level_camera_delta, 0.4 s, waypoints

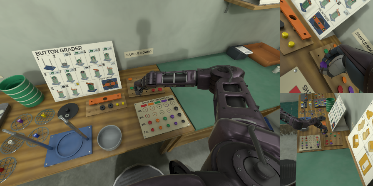R -8 531 434, 0 100 0, -55 0 83, 17, tips 13 24 105, 20 54 106, 5 54 106, -8 34 50, -18 33 46. Base. Head -20 51. Camera 582, 0 78 63, 100 0 0

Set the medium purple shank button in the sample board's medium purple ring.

R590498448500497500485t501509498i499495499m500496498r499501498l500501498 E501500
